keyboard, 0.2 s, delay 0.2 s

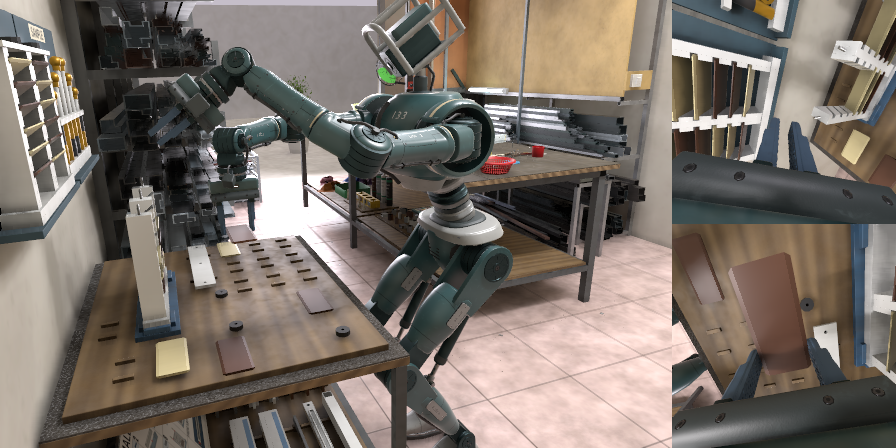R -250 354 1128, 0 100 -1, -94 0 -33, 57. L -350 109 966, -77 58 -26, 55 81 19, 13. Base. Camera 532, -1 30 95, 100 3 0

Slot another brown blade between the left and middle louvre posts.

R> x12 B 0 29 0.0
